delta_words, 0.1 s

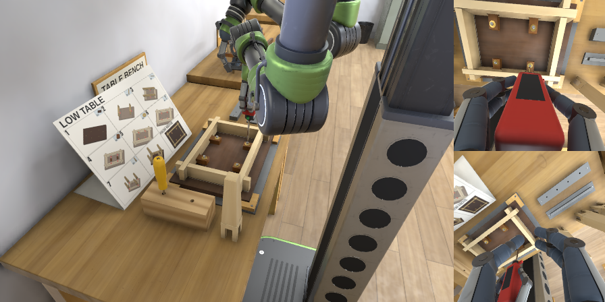R 17 383 991, 0 100 0, 76 0 66, 16, tips 0 -17 146, 12 17 147, -12 16 147. L 75 451 825, 0 100 -3, 33 3 94, 36, tips 0 26 144, 12 -27 146, -12 -27 146. Base. Camera 1413, 0 61 79, 100 0 0

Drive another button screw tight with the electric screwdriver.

R right 0 close 1t500500500i500500500m500500500 L down 2 away 2 close 15t500477492i500520493m500520493 B500500500
